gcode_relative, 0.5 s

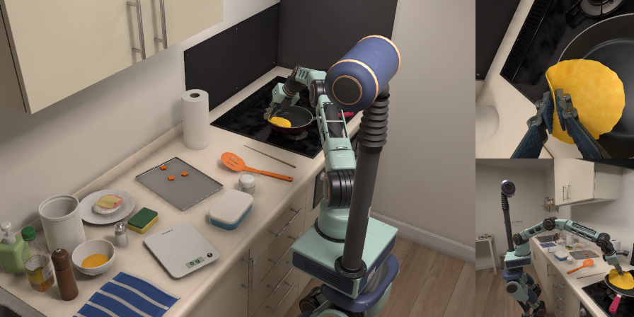R 641 -506 97, 55 -5 -83, -58 -74 -34, 7. Base. Camera -483 1178 1194, 51 -66 -55, -79 -61 0

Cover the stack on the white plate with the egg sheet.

G91 G1 X-1.1 Y-2.1 Z14.7 A0.1 B0.3 C0.0 S5.6
